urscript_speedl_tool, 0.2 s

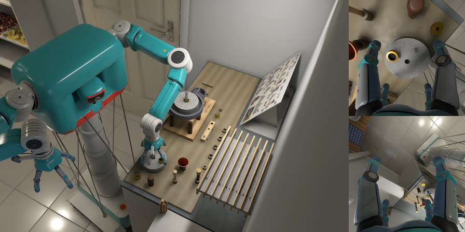R -383 907 525, 0 100 0, 61 0 79, 126, tips 0 -73 123, 72 0 123, 0 72 123, -72 0 123. L -83 1187 793, 0 100 0, -68 0 -74, 126, tips 0 73 123, 72 0 123, 0 -72 123, -72 0 123. Base. Camera 1279, 1 76 65, 100 -1 0

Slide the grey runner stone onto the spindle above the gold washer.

speedl(in_tool([0.000, 0.000, 0.000, 0.00, 0.00, 0.00]), a=5) # right
rq_move(0) # right
set_thumb([0.000, 0.000, 0.000]) # right
set_index([0.000, 0.000, 0.000]) # right
set_middle([0.000, 0.000, 0.000]) # right
set_ring([0.000, 0.000, 0.000]) # right
speedl(in_tool([-0.001, -0.001, 0.038, 0.00, 0.00, 0.00]), a=5) # left
rq_move(0) # left
set_thumb([0.000, 0.000, 0.000]) # left
set_index([0.000, 0.000, 0.000]) # left
set_middle([0.000, 0.000, 0.000]) # left
set_ring([0.000, 0.000, 0.000]) # left
set_base([0.000, 0.000, 0.00])
